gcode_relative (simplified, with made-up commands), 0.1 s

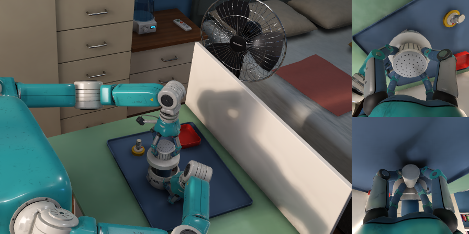R 531 -77 831, 5 51 -86, -65 67 36, 32, tips 0 -23 123, 25 0 123, 0 22 122, -22 0 122. L 530 7 959, 0 0 -100, -26 96 -1, 62, tips 0 38 123, 39 0 123, 0 -38 123, -36 0 122. Base. Camera -166 -928 2002, 48 62 -62, 84 -53 12

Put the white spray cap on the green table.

T1 G91 G1 X0.0 Y0.0 Z0.0 A0.0 B0.0 C0.0 S16.9
T2 G91 G1 X-21.4 Y7.7 Z-2.3 A-0.1 B-0.1 C-5.1 S47.1
